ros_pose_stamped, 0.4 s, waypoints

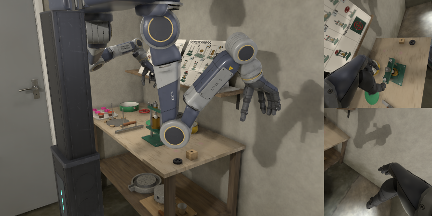R 342 -358 403, 0 0 -100, 100 0 0, 96, tips 15 -12 123, 21 106 124, 4 106 125, -13 107 122, -28 104 102. L 491 461 353, -12 12 -99, -71 68 17, 29, tips 15 -16 124, 15 -77 126, 6 -43 74, -10 -40 66, -22 -39 59. Base. Camera -360 -824 656, 57 77 -28, 80 -59 -1
right_pose: {position: {x: 0.3417, y: -0.3577, z: 0.4033}, orientation: {x: -0.707, y: -0.707, z: 0.000, w: 0.002}}
right_gripper: {position: 0.0960}
right_thumb: {thumb_x: 0.0149, thumb_y: -0.0119, thumb_z: 0.1231}
right_index: {index_x: 0.0211, index_y: 0.1056, index_z: 0.1242}
right_middle: {middle_x: 0.0039, middle_y: 0.1062, middle_z: 0.1253}
right_ring: {ring_x: -0.0126, ring_y: 0.1067, ring_z: 0.1216}
right_little: {little_x: -0.0282, little_y: 0.1044, little_z: 0.1022}
left_pose: {position: {x: 0.4914, y: 0.4610, z: 0.3533}, orientation: {x: 0.391, y: -0.916, z: -0.079, w: 0.032}}
left_gripper: {position: 0.0294}
left_thumb: {thumb_x: 0.0155, thumb_y: -0.0160, thumb_z: 0.1245}
left_index: {index_x: 0.0147, index_y: -0.0775, index_z: 0.1256}
left_middle: {middle_x: 0.0061, middle_y: -0.0434, middle_z: 0.0740}
left_ring: {ring_x: -0.0098, ring_y: -0.0402, ring_z: 0.0661}
left_little: {little_x: -0.0216, little_y: -0.0391, little_z: 0.0591}
base: {forward: 0.0000, left: 0.0000, turn_left: 0.000}

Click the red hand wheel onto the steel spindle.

right_pose: {position: {x: 0.3413, y: -0.3557, z: 0.4041}, orientation: {x: -0.707, y: -0.707, z: 0.000, w: 0.001}}
left_pose: {position: {x: 0.4911, y: 0.4630, z: 0.3526}, orientation: {x: 0.391, y: -0.916, z: -0.078, w: 0.033}}
left_thumb: {thumb_x: 0.0156, thumb_y: -0.0157, thumb_z: 0.1245}
left_index: {index_x: 0.0146, index_y: -0.0772, index_z: 0.1256}
left_middle: {middle_x: 0.0066, middle_y: -0.0432, middle_z: 0.0738}
left_ring: {ring_x: -0.0099, ring_y: -0.0403, ring_z: 0.0655}
left_little: {little_x: -0.0214, little_y: -0.0390, little_z: 0.0591}
base: {forward: -0.0055, left: 0.0473, turn_left: -0.021}
